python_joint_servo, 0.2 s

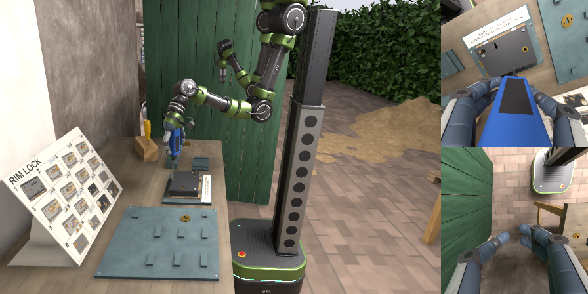R joints 37 0 138 -30 -107 -149, 326 -468 304, -1 0 -100, -8 100 0, 16, tips 0 -17 146, 12 16 147, -12 16 146. L joints 23 8 104 -24 -80 -142, 504 447 175, 1 -1 -100, 44 90 0, 35, tips 0 26 144, 12 -27 146, -12 -26 146. Torso joints 789. Base. Camera 338 1507 616, -2 -93 -37, -100 -1 6
right.servo_j([0.642, 0.007, 2.405, -0.529, -1.865, -2.595])
right.gripper.move(0.016)
right.move_thumb(0.000, -0.017, 0.146)
right.move_index(0.012, 0.016, 0.147)
right.move_middle(-0.012, 0.016, 0.146)
left.servo_j([0.402, 0.139, 1.819, -0.427, -1.400, -2.474])
left.gripper.move(0.035)
left.move_thumb(0.000, 0.026, 0.144)
left.move_index(0.012, -0.027, 0.146)
left.move_middle(-0.012, -0.026, 0.146)
torso.move(0.789)
base.move(0.000, 0.000, 0.000)

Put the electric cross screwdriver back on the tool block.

right.servo_j([0.643, 0.005, 2.405, -0.528, -1.863, -2.595])
right.move_middle(-0.012, 0.015, 0.146)
left.servo_j([0.401, 0.152, 1.856, -0.425, -1.446, -2.493])
left.gripper.move(0.021)
left.move_thumb(0.000, -0.006, 0.130)
left.move_index(0.012, 0.000, 0.136)
left.move_middle(-0.012, 0.000, 0.136)
